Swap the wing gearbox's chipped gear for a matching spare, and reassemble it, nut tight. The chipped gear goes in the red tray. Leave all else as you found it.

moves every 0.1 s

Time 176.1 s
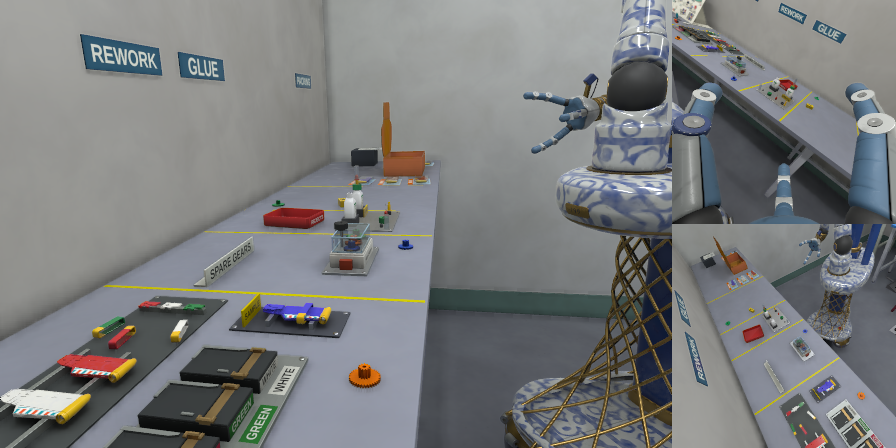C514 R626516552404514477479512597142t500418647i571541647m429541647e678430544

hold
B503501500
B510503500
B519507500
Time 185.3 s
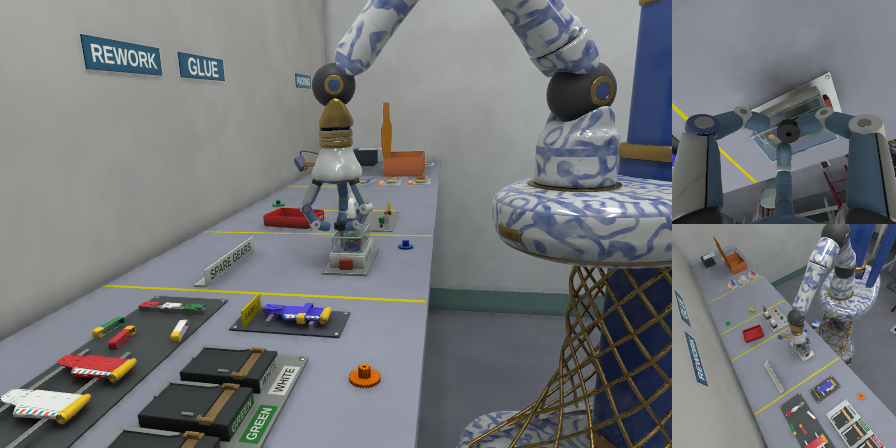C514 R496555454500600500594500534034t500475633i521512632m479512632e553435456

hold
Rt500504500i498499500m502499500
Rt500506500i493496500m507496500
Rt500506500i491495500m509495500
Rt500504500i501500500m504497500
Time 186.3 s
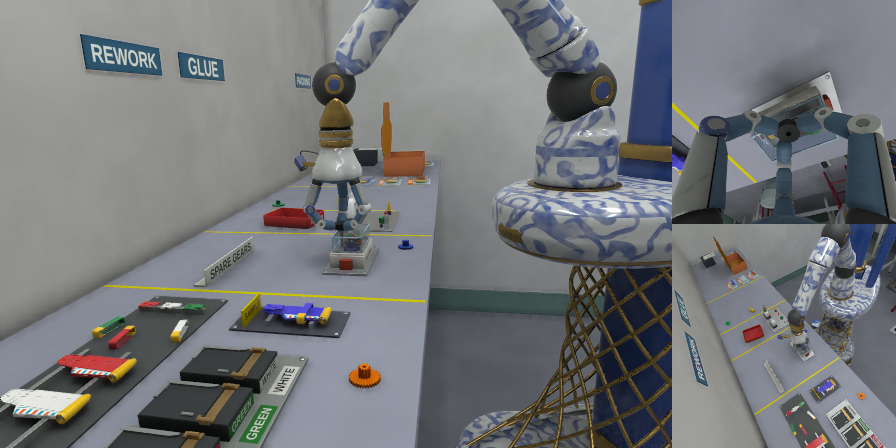C514 R496555454500600500594500534023t500484633i521512633m483510633e553435456

Rt500507494i486492491m513492491
Rt500513491i480489485m519489485
Ri480489485m520489484
hold
R500499500
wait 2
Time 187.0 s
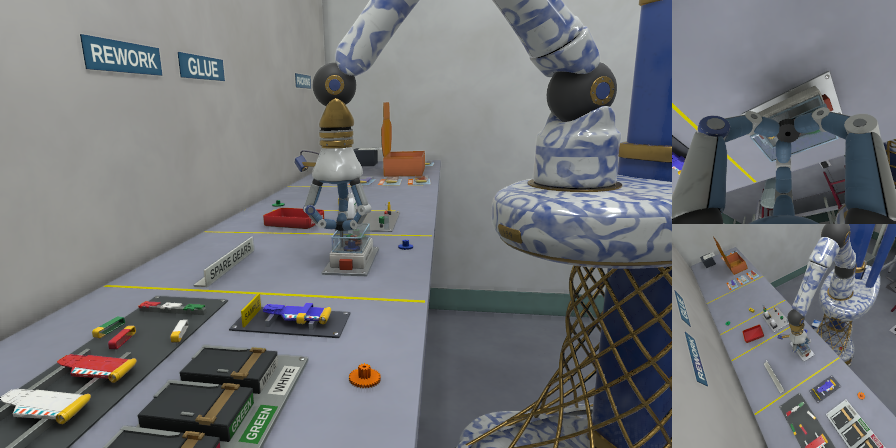C514 R496555454500600500594500534020t500485630i519510632m484508632e553435456

R500500500500494500500
R500500500500488500500
R500500500500483500500
R500500500500480500500
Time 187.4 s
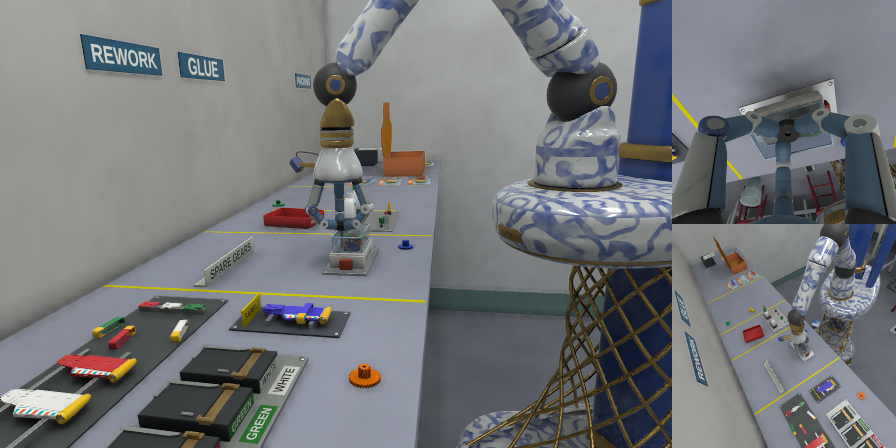C514 R496555454500600500586500551020t500485630i519510632m484508632e553435457

R500500500500476500500
R500500500500471500500
R499500500500464500500
R499500500501458500500
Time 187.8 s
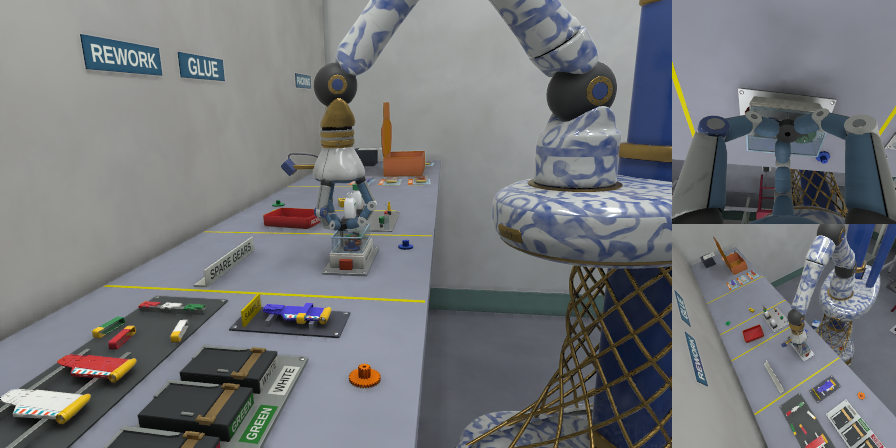C514 R497555454500600499553500585020t500485630i518511632m483508632e553435461

R499500500501452500500
R498500500500446500500
R498500500500444500500m522491484e497502520
R497500500500444500500
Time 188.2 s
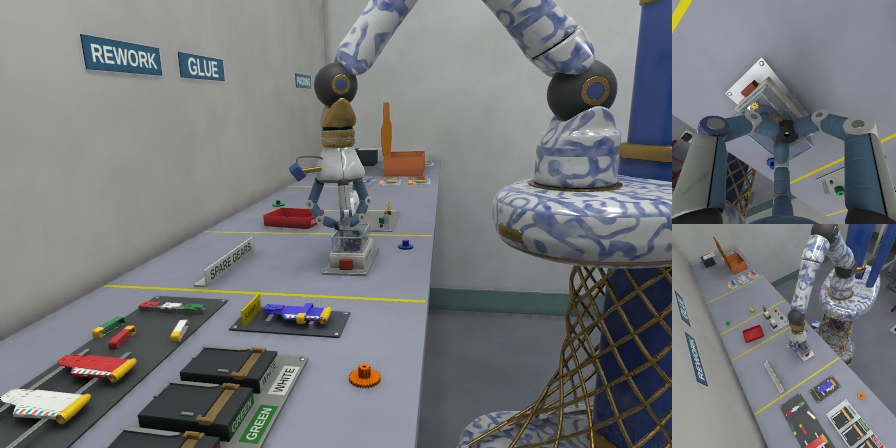C514 R497555454500600500487500599020t500485630i517511632m482507632e552435467

R497500499500444500500
R497500499500444501500
R496501498499444501500i484488486m524494483
R496501498499444500500
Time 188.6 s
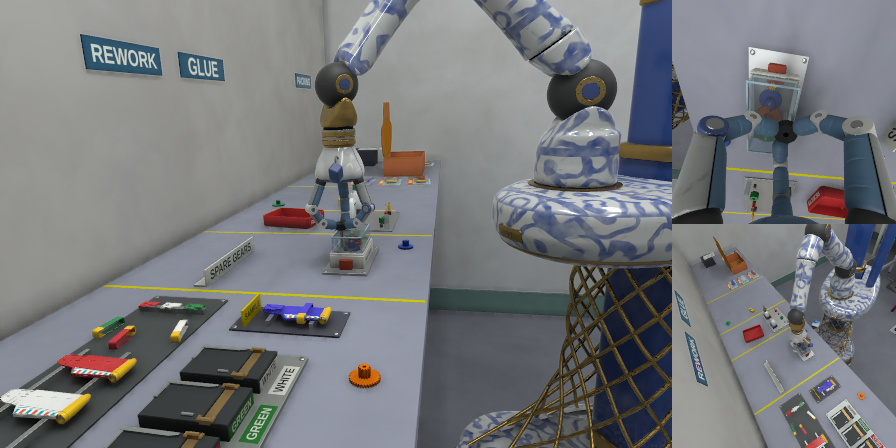C514 R497555455500600500412500548020t500485631i516510631m482505632e551436474

R496500498500444500500e496507520
R496500497500444501500
R496500496499444501500t500513492i485489487m525496482
R496500496499444500500
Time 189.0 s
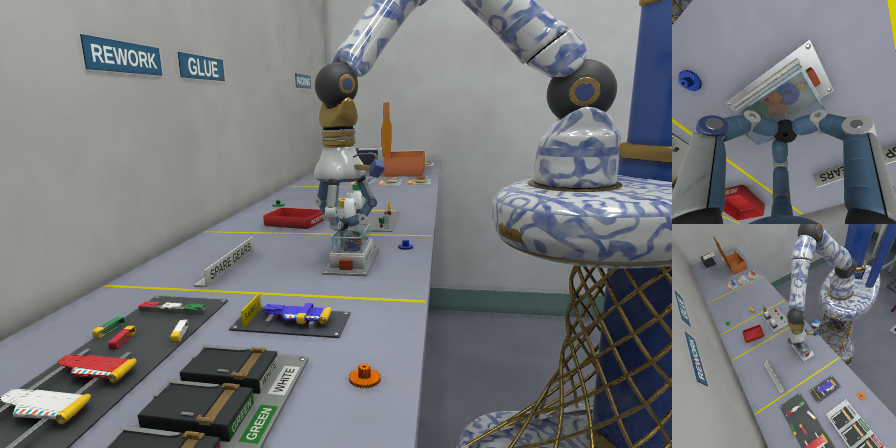C514 R497555455500600500405500468020t500484631i516509631m482505632e550438482

R496500495500444500500
R497500495500444501500e496510519
R497500495499444501500
R498501495499444500500
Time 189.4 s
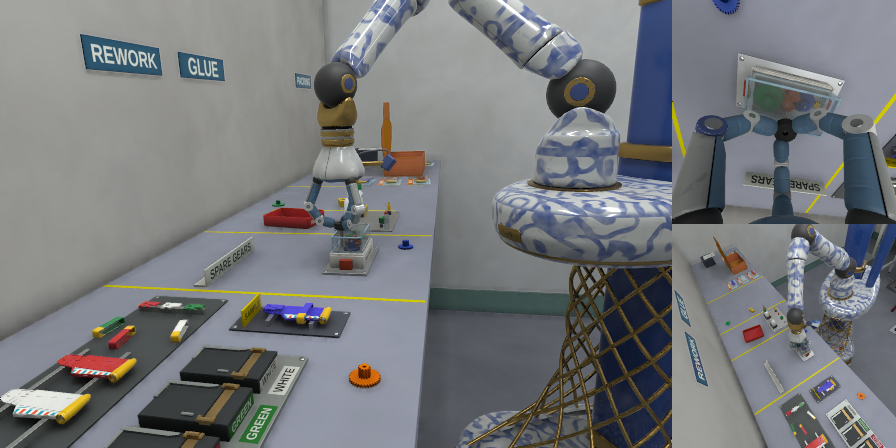C514 R497555456500600500460500408020t500483631i518508632m484506632e549442490

R498501494500444500500
R499501494500444500500
R499501494499444500500e496514518
R500501495499444501500e496516519
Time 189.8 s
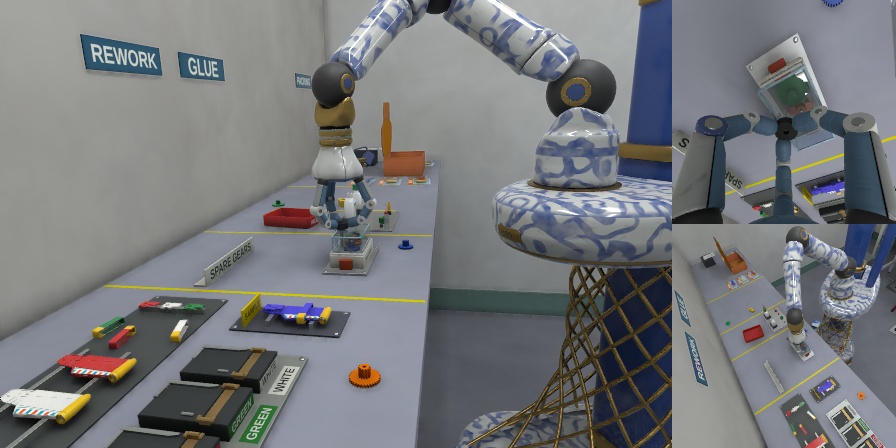C514 R496555455501600500541500409020t500483631i520507632m486508632e548447498

R501501495500444501500i480492486m520494484e497515517
R501501496500444500500e496515516
R501501496500444500500e496516515
R501501497499446500500e497515514
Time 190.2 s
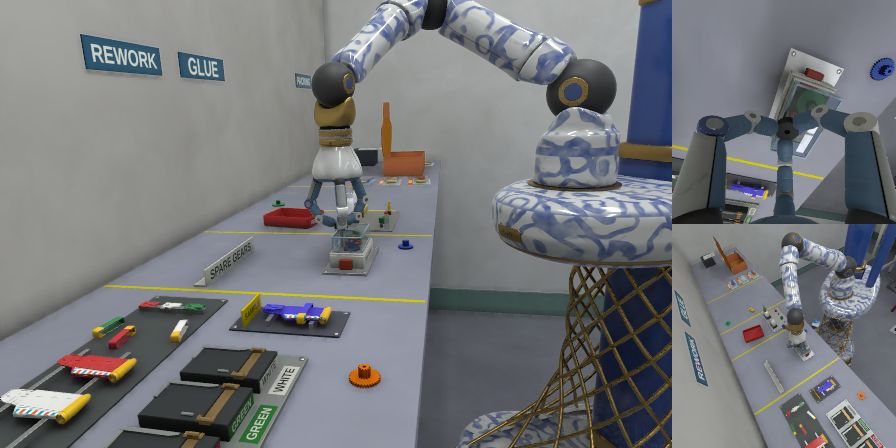C514 R496555455500600500595500469020t500484631i521507632m487509632e546453504

R501501497499455500500i478493485m518491484
R501501498499468501500
R501501498500483501500
R501501498500494500500
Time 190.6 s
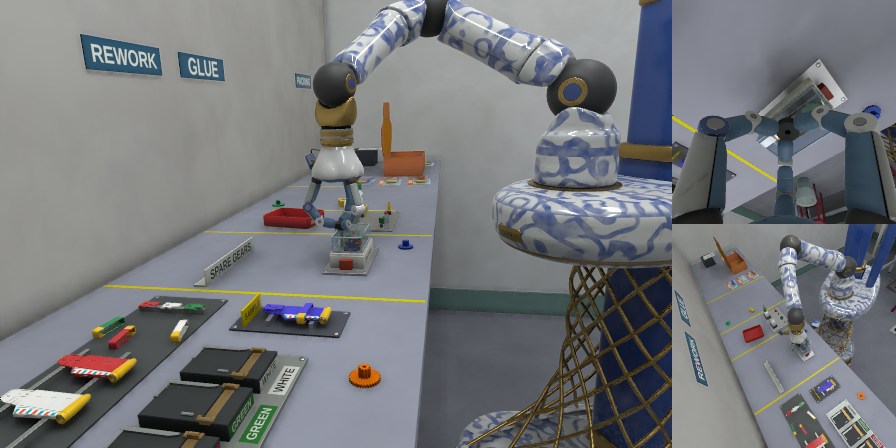C514 R496555454500600500600500508020t500485631i521508632m487510632e546457507

hold
hold
R500501499499501500500t500510493i483493489m514492488
R500501499499502500500t500503498i493498497m505497497
R501501499500503500500t500499500i500500501m499500500
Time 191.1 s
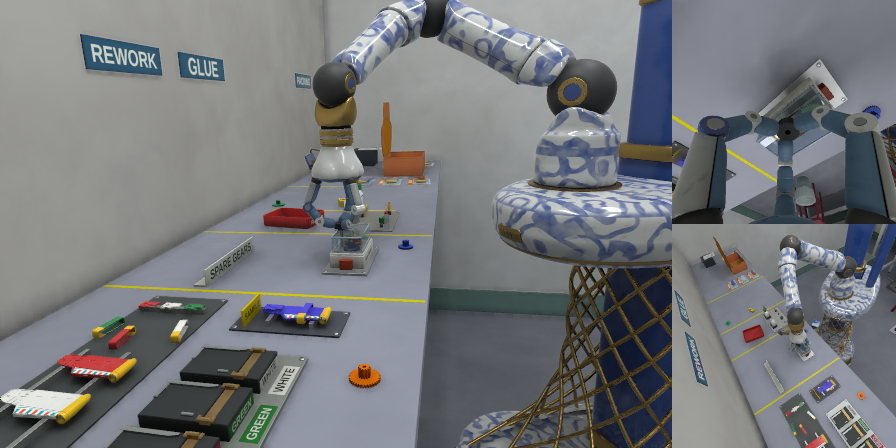C514 R496555454500600500600500508020t500485631i521508632m487510632e546457508

R501501499500503500500t500498500i501501500
R501500499500504500500t500497500i502501500m498501500
R500500499500509499500t500497500m498502500e499501500
R500501499500527499500t500493500i504504500m494503500
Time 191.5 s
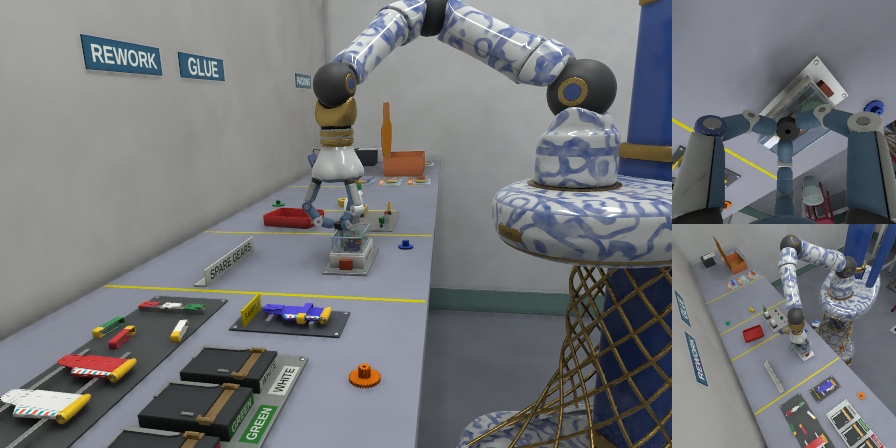C514 R496555454500600500600500502024t500482631i523509633m485510632e546457507

R500500500500545500500t500494501i503505500
R500499500500553500500t500495501i502505500m495502501
R500499500500554500500i499502500e503487487
R500500500500554500500i497500500
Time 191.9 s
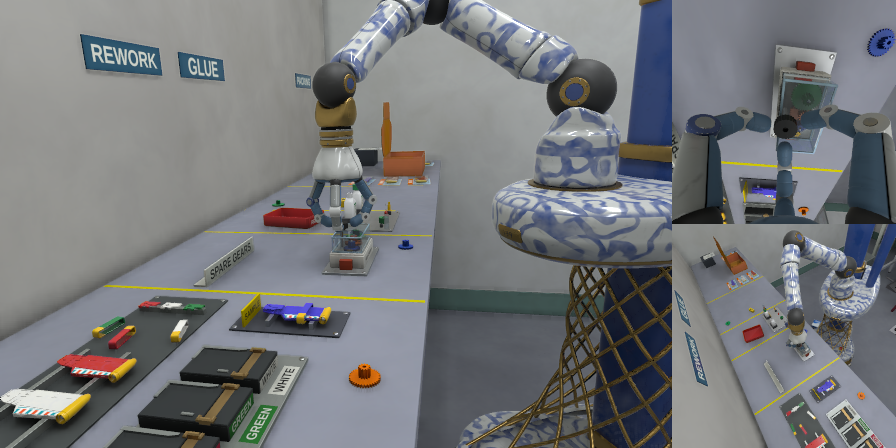C514 R496555454500600500574500433036t500476632i526514633m480513633e547451502

R500500500500554500500i496498500m499500500
R500499500500555500500i497499500
R500499500499554500500
R500500500499554499500e502490486
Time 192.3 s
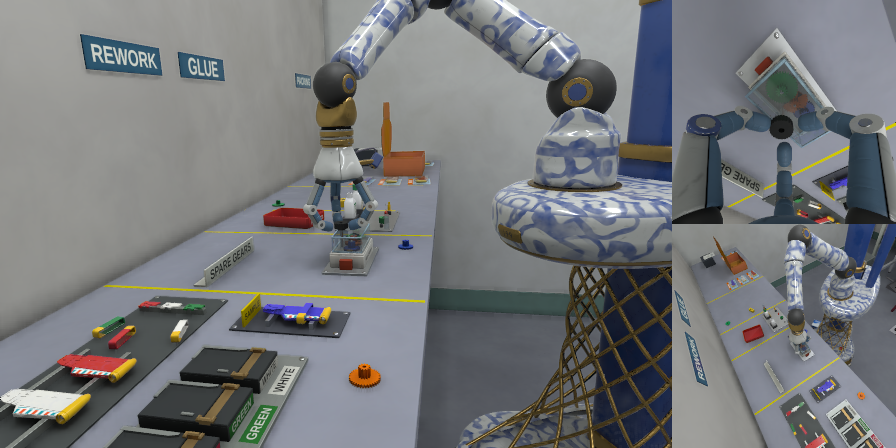C514 R496555454500600500501500400034t500475632i522513633m479513633e548445494

R500500500500554499500
R500500500500554500500
R500499500500554500500
R500499500500554500500e503493485
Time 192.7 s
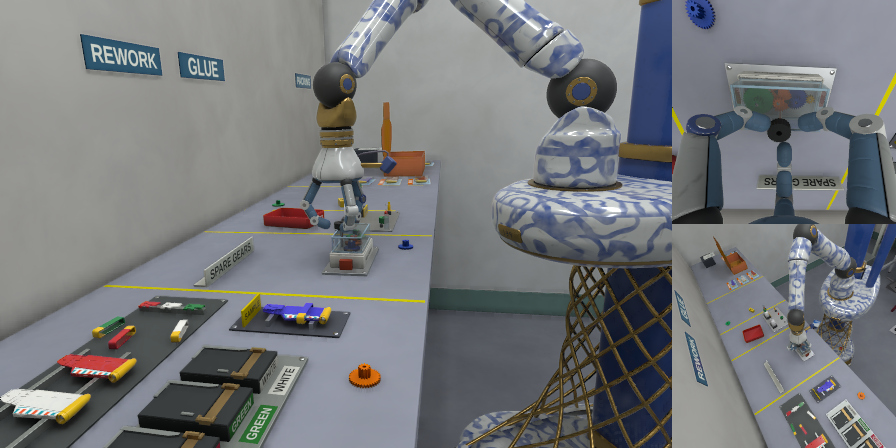C514 R496555454500600500435500424034t500475632i522513633m479513633e549440486

R500500500500554500500
R500500500500554500500
R500499500500554500500
R500500501499554500500
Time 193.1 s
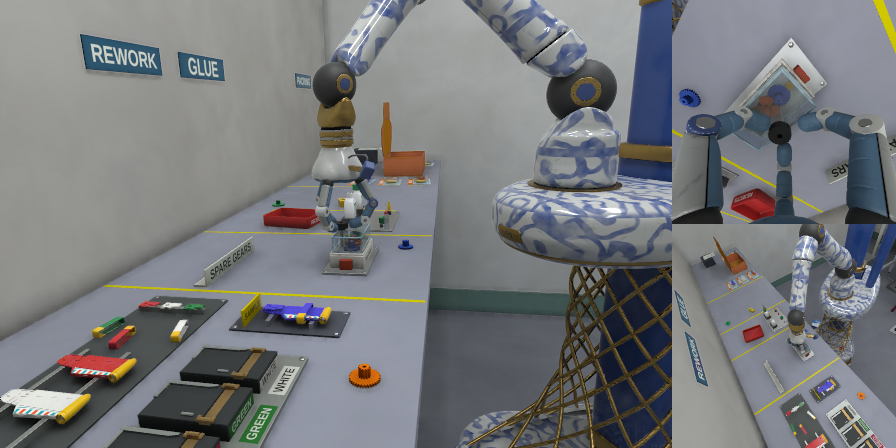C514 R496555454500600500400500495034t500475632i522513633m479513633e550438479

R500500501499554500500
R500500500500554500500e502496485
R500499499500555500500
R501500500500555500500
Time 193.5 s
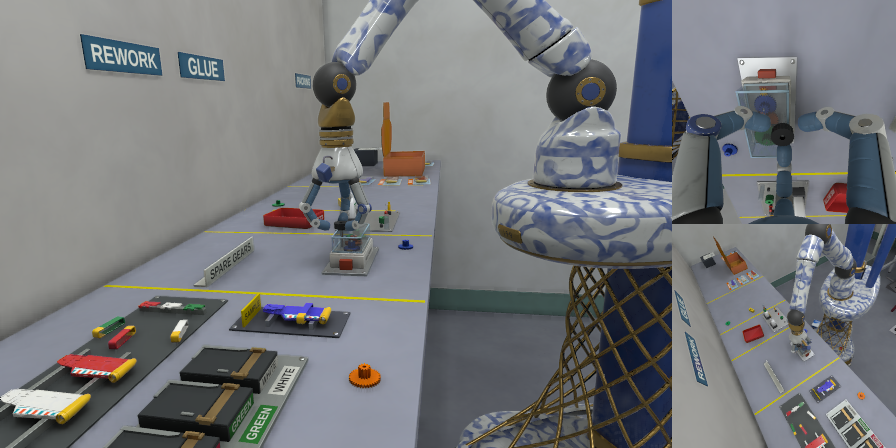C514 R496555454500600500428500569034t500475632i522513633m479513633e551436472

R501500500500554500500
R500499500500554500500
R500499500500554500500e501499486
R500500500500554500500
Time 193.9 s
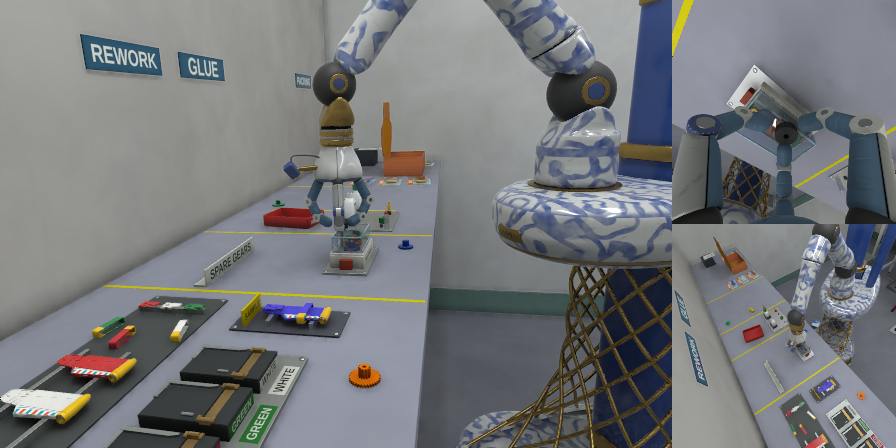C514 R496555454500600500502500600034t500475632i522513633m478513633e552435465

R500500501500554500500
R500500500500554500500
R500500500500553500500
R500500500500543500500
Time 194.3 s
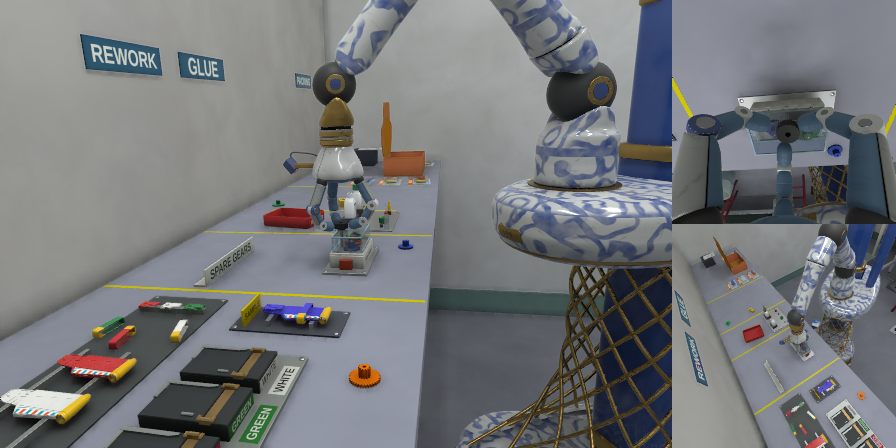C514 R496555454500600499580500559034t500475632i522513633m478513633e553435458

R500499500500531500500e501500493
R500500500500517500500
R500500500
hold
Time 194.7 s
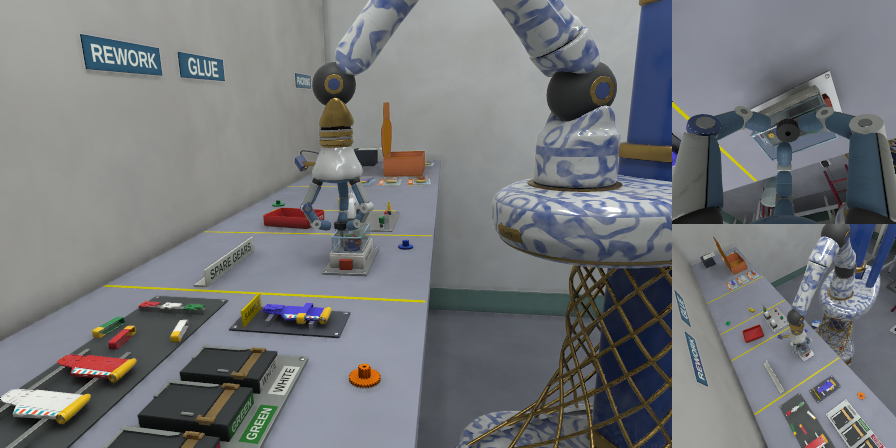C514 R496555454500600499594500533034t500475632i522513633m478513633e553435456

hold
R500500500501498500500t500502500i498498500m502498500
R500500500501493500500t500508500i493496500m507495500
R500500500500479500500t500503500i497498500m503498500
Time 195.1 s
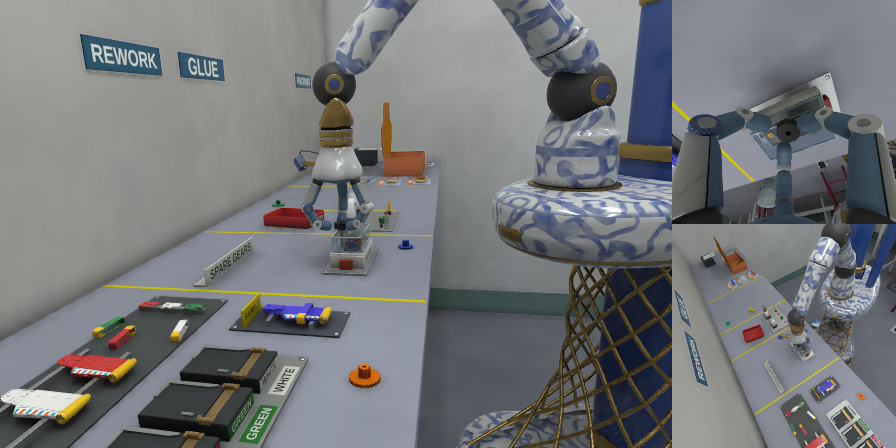C514 R496555454500600500593500538030t500478632i520512633m480511633e553435456

R500500501500464500500t500502498i495497497m504498497
R500501500500454500500t500504496i491494492m508496493
R500500499500450500500t500509493i485491488m514492489
R500499499500448500500i486491489m514492490e498500518
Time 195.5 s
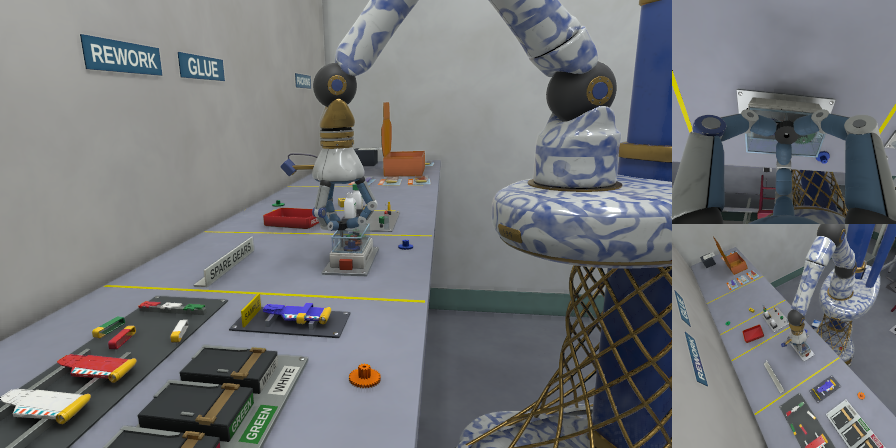C514 R496555454500600500560500580022t500482630i517511631m483509631e553435461

R499499499500448500500t500508497i484490490m516491490
R498499499500448500500
R498499499500448500500i485491490
R498500498500448500500m517492488
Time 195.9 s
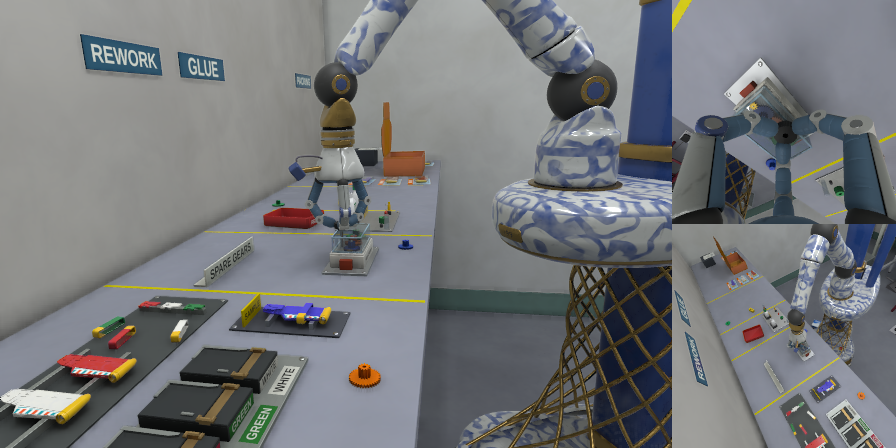C514 R497555455500600500477500597020t500484630i516509631m483509631e552435468

R498500498500448500500t500508495
R498500498500448500500e497504518
R497500498500448500500
R497500498500448500500
